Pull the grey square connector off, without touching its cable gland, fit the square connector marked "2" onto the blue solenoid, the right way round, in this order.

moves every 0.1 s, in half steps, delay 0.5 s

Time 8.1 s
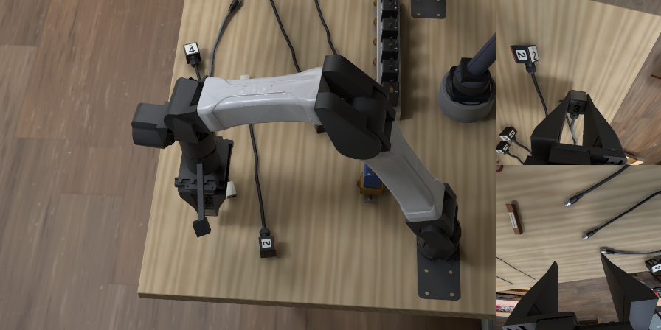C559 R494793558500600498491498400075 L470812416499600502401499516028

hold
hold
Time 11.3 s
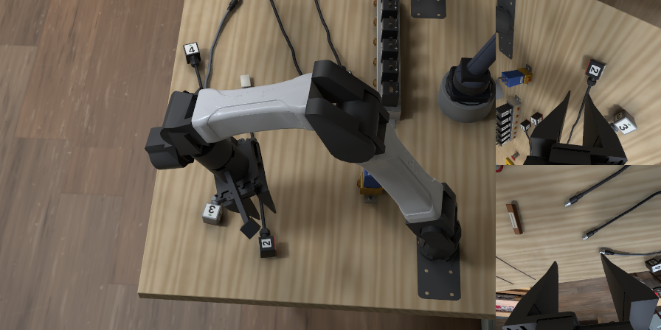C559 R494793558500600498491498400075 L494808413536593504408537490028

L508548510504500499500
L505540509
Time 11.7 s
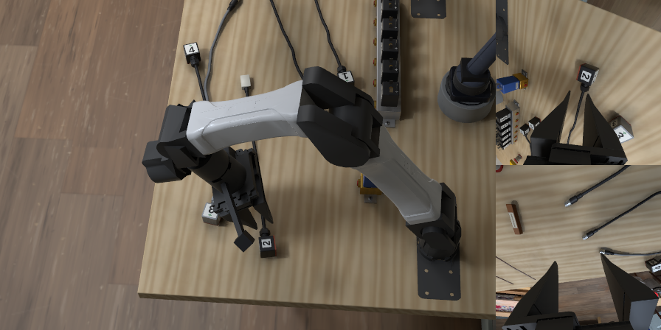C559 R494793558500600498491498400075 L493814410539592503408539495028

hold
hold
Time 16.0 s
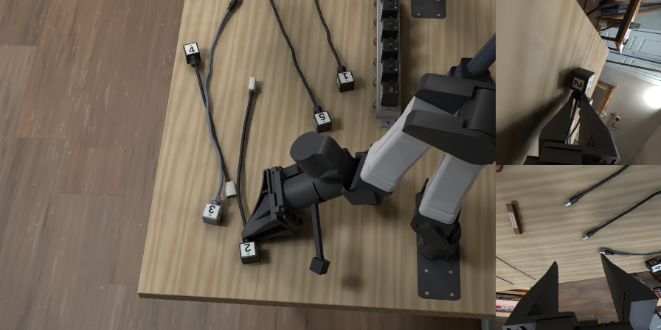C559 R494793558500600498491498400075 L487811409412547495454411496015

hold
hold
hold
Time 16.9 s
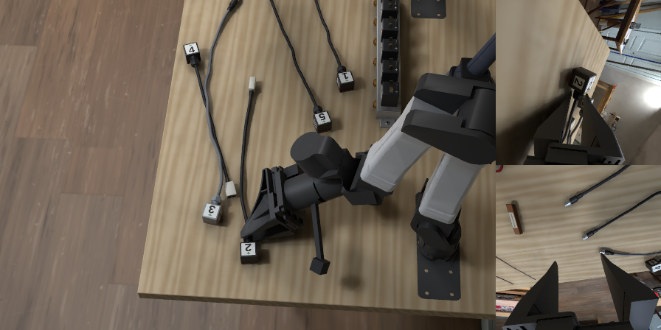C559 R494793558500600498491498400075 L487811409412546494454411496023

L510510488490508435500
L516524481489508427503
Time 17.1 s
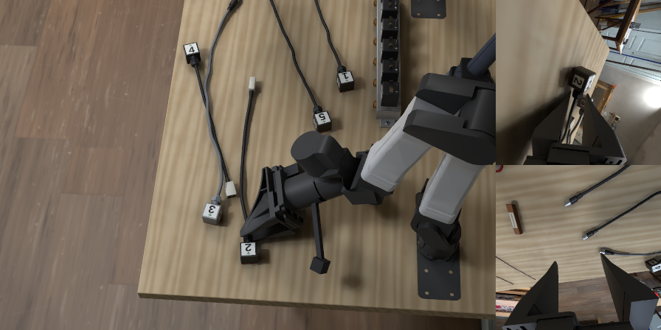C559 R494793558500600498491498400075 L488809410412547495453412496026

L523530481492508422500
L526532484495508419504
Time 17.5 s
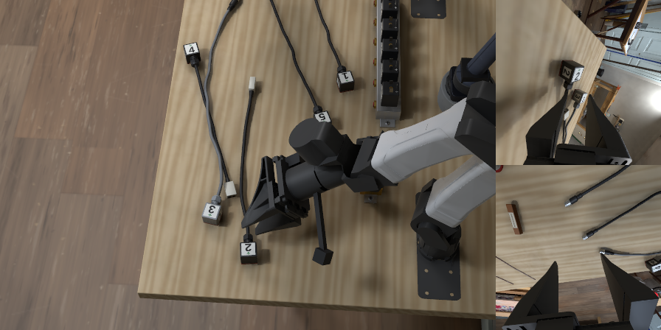C559 R494793558500600498491498400075 L487803408417556495444417495035

L534534487508504420500
L534532489513502422500
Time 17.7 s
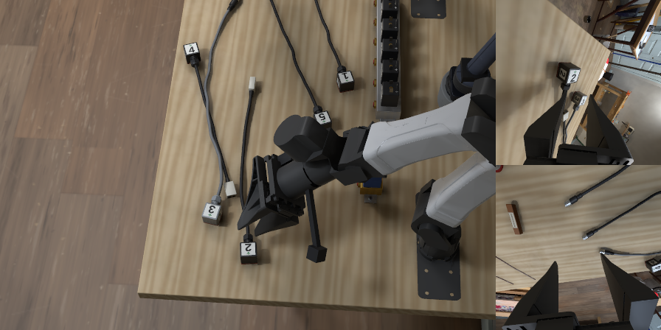C559 R494793558500600498491498400075 L486803406428569494431428497042

L533530492516500423500
L531528492517498427503
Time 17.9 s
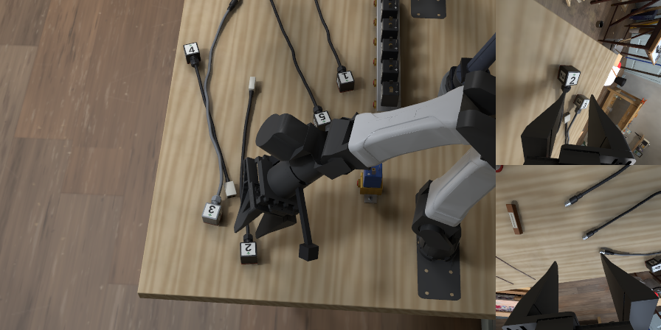C559 R494793558500600498491498400075 L486804405437577493423436497042

L530524495517498433500
L533518498515500443500
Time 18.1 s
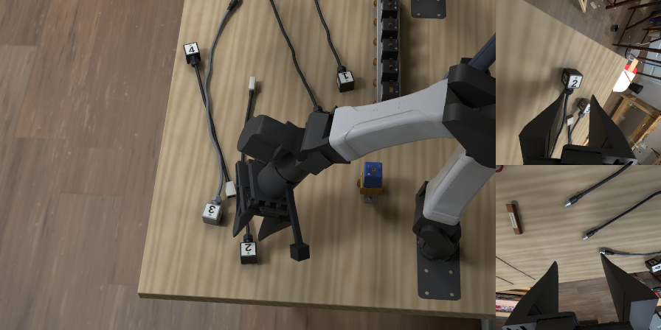C559 R494793558500600498491498400075 L485805404450586494414449497045

hold
L532506505510502470500
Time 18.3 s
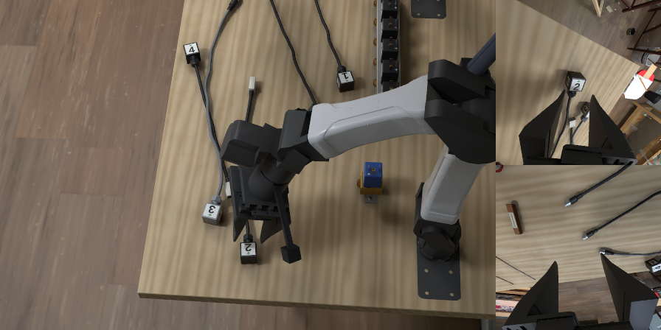C559 R494793558500600498491498400075 L485807402467594496406467494048

L524504506
hold
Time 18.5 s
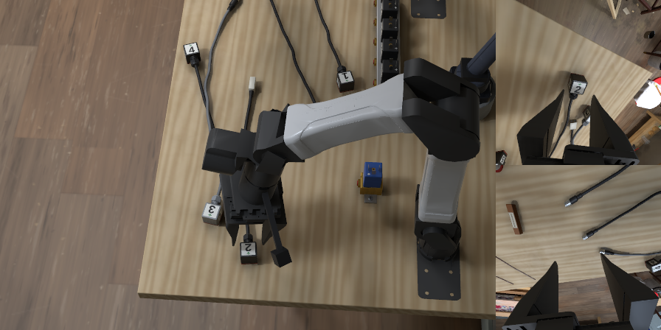C559 R494793558500600498491498400075 L485809401477597498403477492048

hold
hold
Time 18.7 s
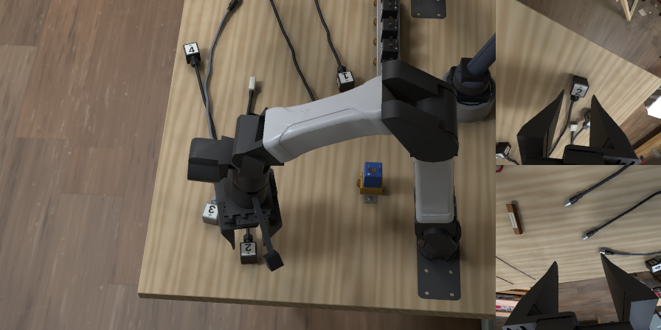C559 R494793558500600498491498400075 L486810401487599500401487491048

hold
hold
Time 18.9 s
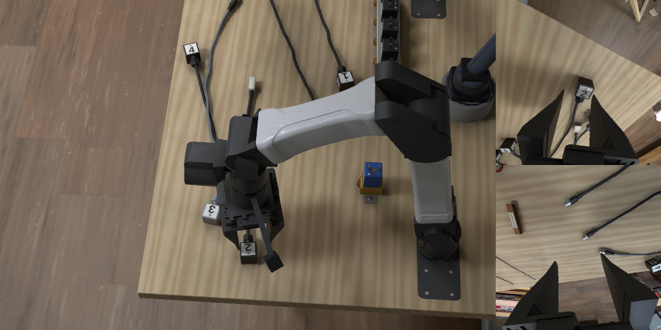C559 R494793558500600498491498400075 L489810401492600502401493491048

L491496499494510496500
L483494496484516498500
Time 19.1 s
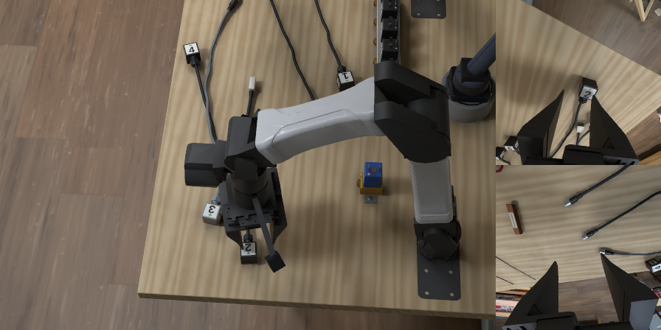C559 R494793558500600498491498400075 L490810401493600502401494491048

L464500495477524502500
L451508489472526506500
L462532480475522503500
L479550472481514501500
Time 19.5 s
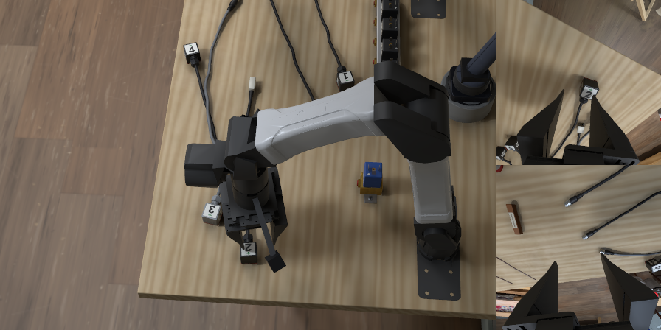C559 R494793558500600498491498400075 L490810401494600502401494491048

L487552473
L498550477489504500500
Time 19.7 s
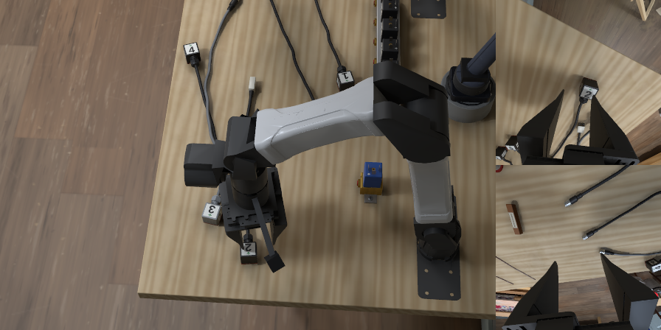C559 R494793558500600498491498400075 L489810401494600501400494494048

hold
hold
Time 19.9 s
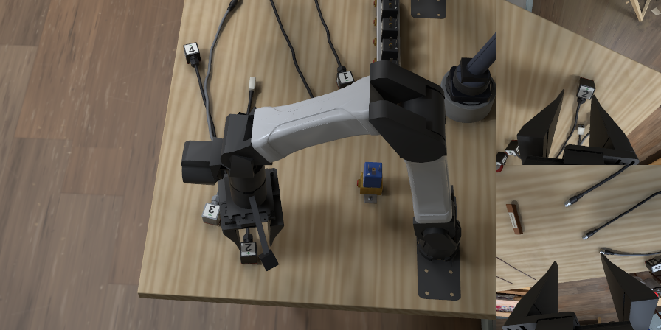C559 R494793558500600498491498400075 L487811401494600495400495501048

hold
hold
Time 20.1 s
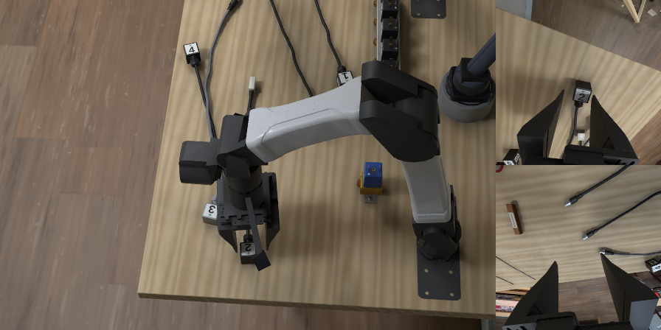C559 R494793558500600498491498400075 L486814400493599493400493503048

hold
hold
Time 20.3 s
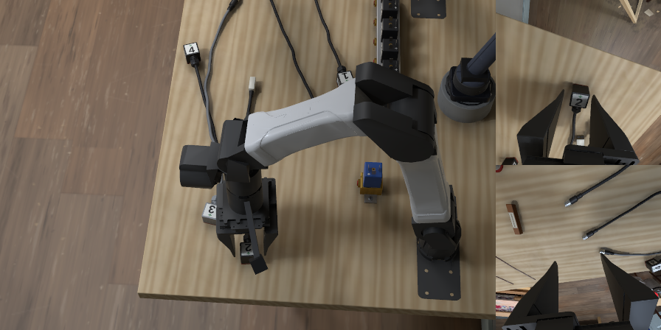C559 R494793558500600498491498400075 L486816399494599492400495503048

L496490489495498504500
L490470491496494506500
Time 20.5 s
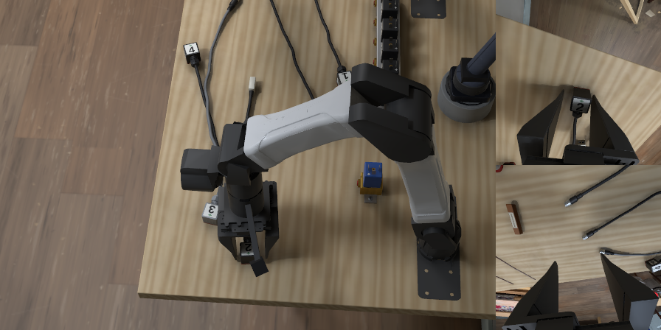C559 R494793558500600498491498400075 L486817399494599491400494503048

L490466491497494508500
hold
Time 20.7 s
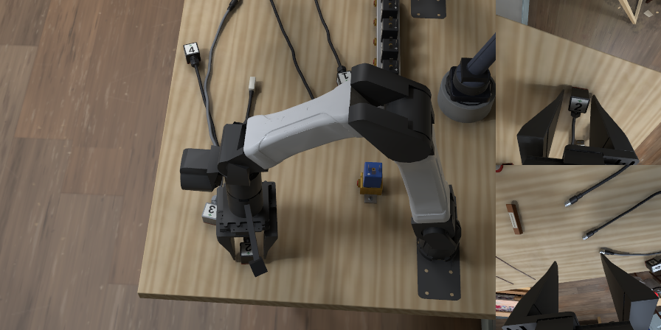C559 R494793558500600498491498400075 L485817399493599491400493503048

L488468492497494508500
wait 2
L488470492497498508500
L488468490496502506500
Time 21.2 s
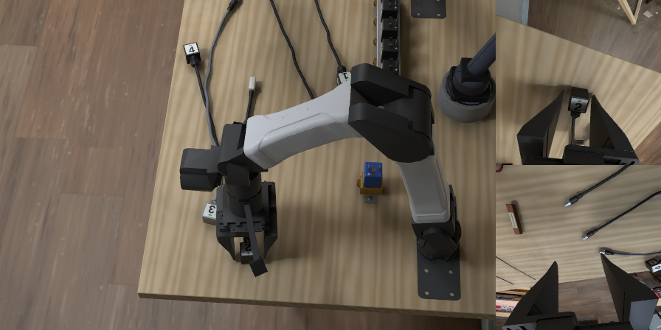C559 R494793558500600498491498400075 L486816399493599491400493503048

hold
hold
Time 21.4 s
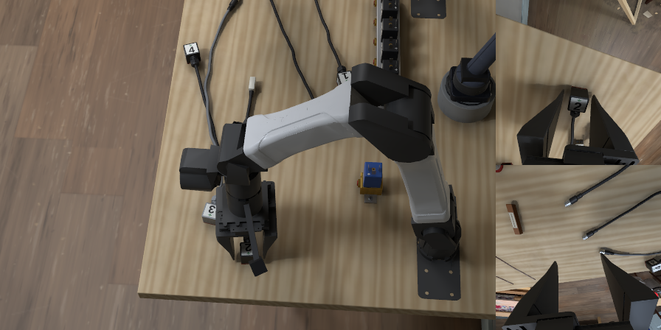C559 R494793558500600498491498400075 L486816399493599491400493502048

hold
L490472491496502506500
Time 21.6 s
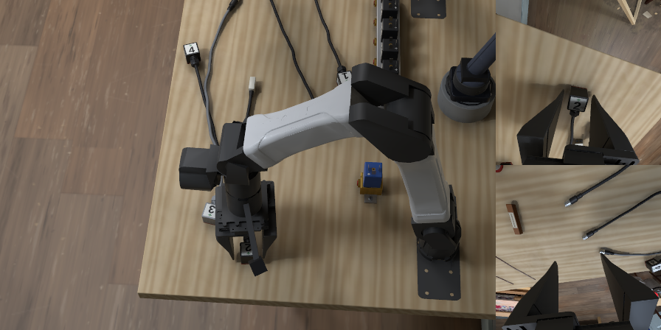C559 R494793558500600498491498400075 L485816399493599491400493502048

hold
hold
L490472491496502506460
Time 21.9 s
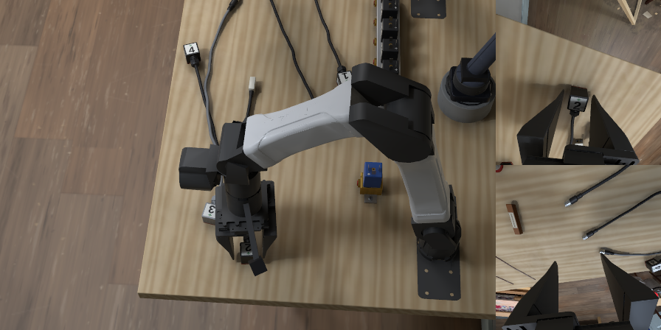C559 R494793558500600498491498400075 L485816399493599491400493503048

L490472491497502508460
L490472491497502508460
L490474491497502508473
hold
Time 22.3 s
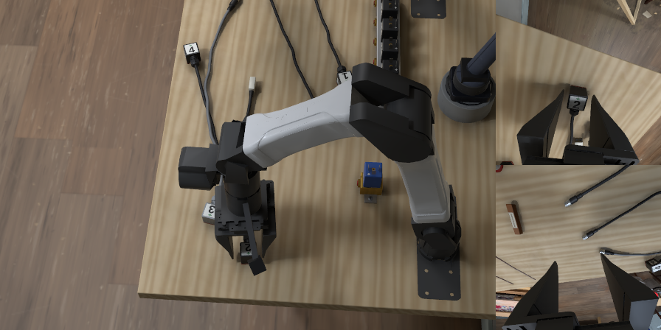C559 R494793558500600498491498400075 L485815399493599491400493503048

hold
L492464490
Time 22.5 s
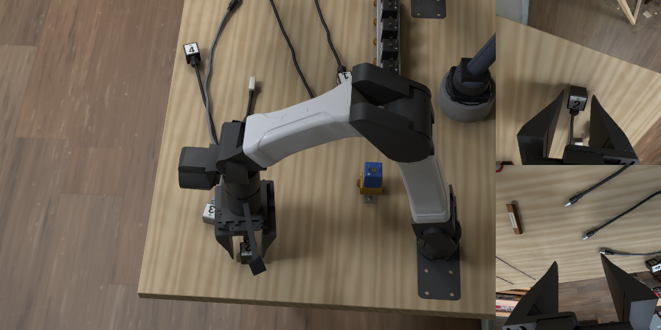C559 R494793558500600498491498400075 L485815399493599491400493503033

L492442490
L498414501500500504500
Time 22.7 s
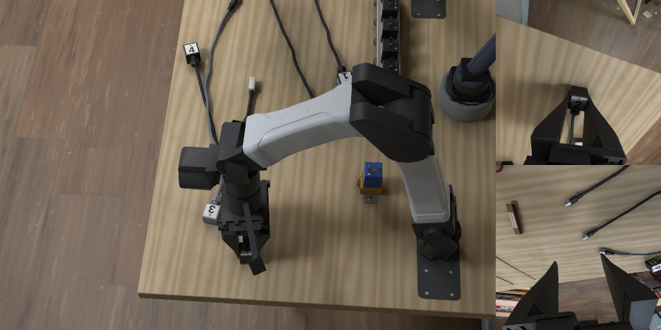C559 R494793558500600498491498400075 L485815399493599491400493503027

L511382524507500506500
L544376543510500503500
L597398557511502496500
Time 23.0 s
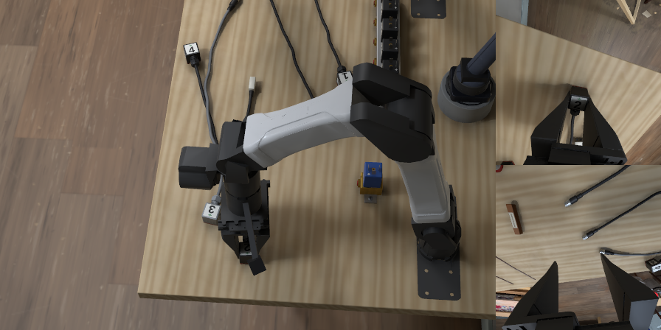C559 R494793558500600498491498400075 L485815399493599491400493503028

L638426569511504489500
L655444574511504485500
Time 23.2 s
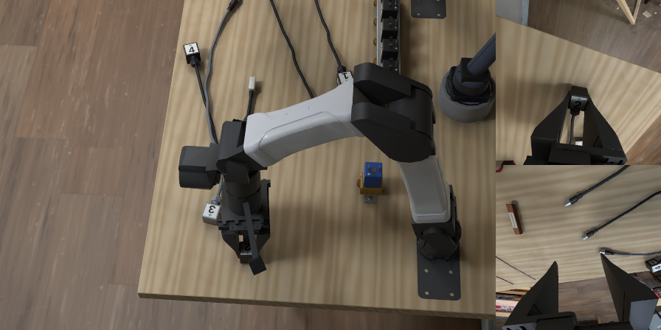C559 R494793558500600498491498400075 L485813399493599491400493503028

L664460570510502481500
L656464567508500482500
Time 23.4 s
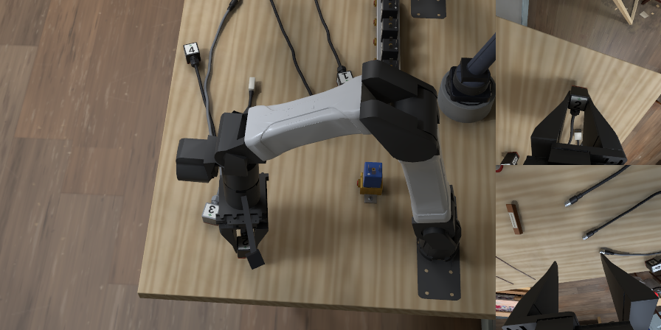C559 R494793558500600498491498400075 L485802401489599492401489504028

L651468564509500486500
L653478564508498486500
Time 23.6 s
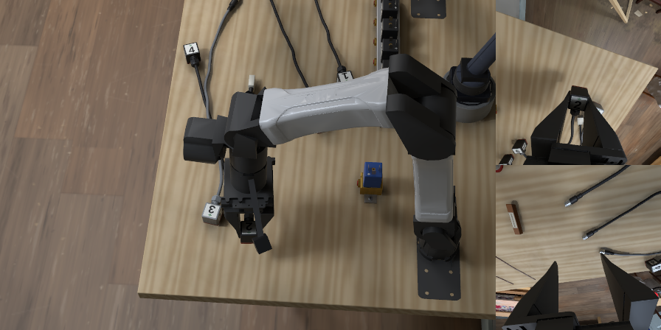C559 R494793558500600498491498400075 L490797406487599495401487506028

L655488563508498486500
L654496561505496485500
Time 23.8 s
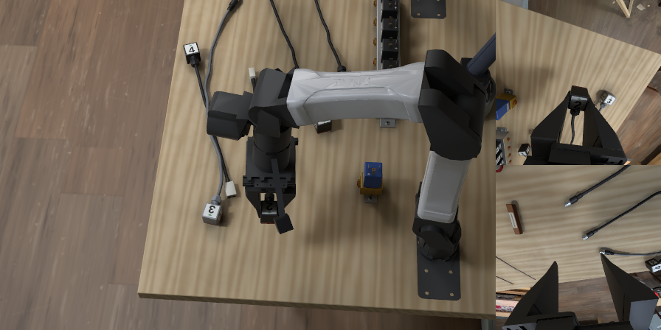C559 R494793558500600498491498400075 L500793412489599497401489509028

L644506563507494485500
L631518568510492488500
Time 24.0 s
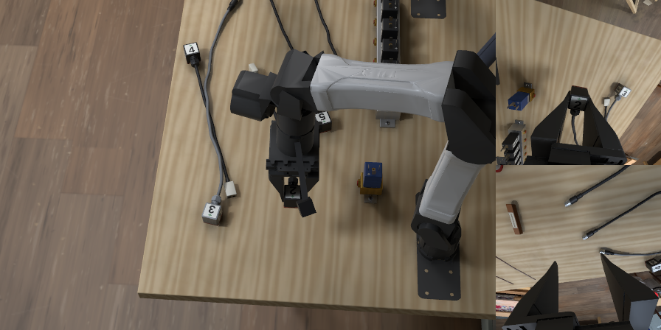C559 R494793558500600498491498400075 L509790418490600499401490512028

L608532559
L578548541505488490500
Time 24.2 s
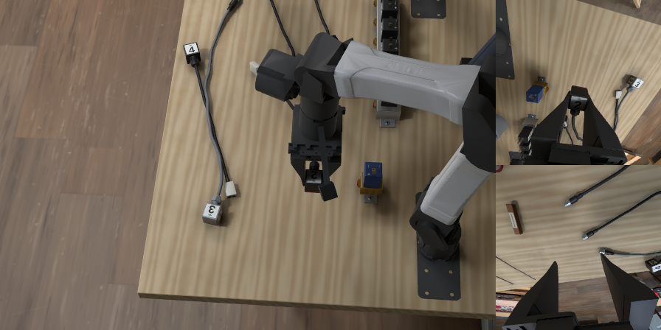C559 R494793558500600498491498400075 L518788424491600502402490515028

L545554523503486492500
L522550517
